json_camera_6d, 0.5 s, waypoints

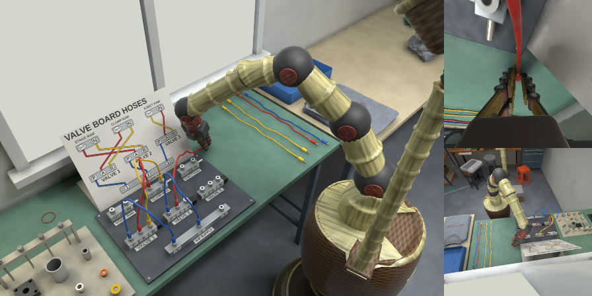R -72 -17 1494, 18 42 89, -90 -31 32, 12. Base. Camera 1049, -1 -72 -69
{"arm": {"position": [-0.072, -0.017, 1.494], "rotation": [-0.408, 0.856, -0.317, -0.895, -0.307, 0.323], "gripper": 0.012}, "base": [0.000, 0.000, 0.000]}

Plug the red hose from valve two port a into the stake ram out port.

{"arm": {"position": [-0.094, -0.077, 1.401], "rotation": [-0.453, 0.733, -0.507, -0.889, -0.331, 0.317], "gripper": 0.000}, "base": [0.000, 0.000, 0.000]}
